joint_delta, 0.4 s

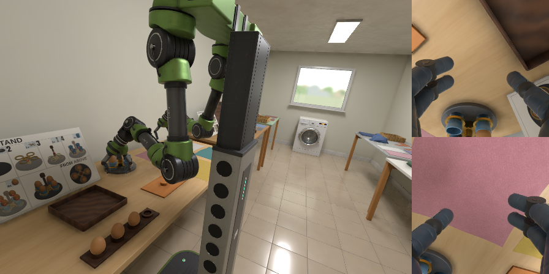R joints 23 11 97 31 -83 130, 555 -357 958, 0 0 -100, -86 -51 0, 61, tips 0 -39 145, 12 39 147, -12 38 146. L joints -18 -20 126 -34 -84 -112, 389 176 943, 11 -9 -99, 64 77 0, 59, tips 0 39 145, 12 -38 146, -12 -37 146. Torso joints 728. Base. Camera -336 763 1381, 42 -87 -26, -88 -46 11

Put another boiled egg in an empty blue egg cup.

R500500500500500500501t500500500i500500500m500500500 L496419542449429655501t500500500i500500500m500500500 B500500500
